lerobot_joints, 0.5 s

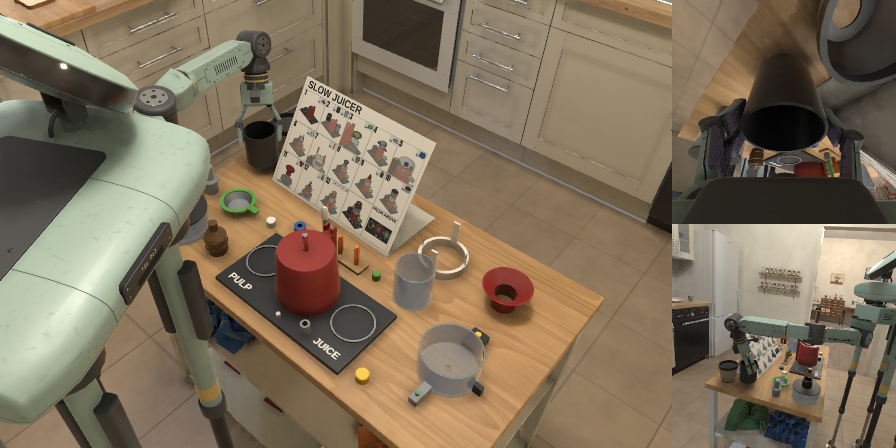R joints -28 97 97 50 68 105 139, 827 11 105, -32 -10 -94, 31 -95 0, 89. Torso joints 619. Base. Camera -441 -549 1100, 69 19 -70, 26 -97 -1
{"j1.pos": -27.9, "j2.pos": 96.7, "j3.pos": 96.6, "j4.pos": 49.9, "j5.pos": 67.7, "j6.pos": 104.6, "j7.pos": 139.1, "grip.pos": 74, "t1.pos": 618.6, "forward.pos": 0.0, "left.pos": 0.0, "turn_left.pos": 0.0}

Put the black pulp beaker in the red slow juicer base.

{"j1.pos": -34.9, "j2.pos": 105.2, "j3.pos": 92.2, "j4.pos": 65.0, "j5.pos": 59.8, "j6.pos": 107.5, "j7.pos": 128.9, "grip.pos": 67, "t1.pos": 618.8, "forward.pos": 0.0, "left.pos": 0.2, "turn_left.pos": 0.0}
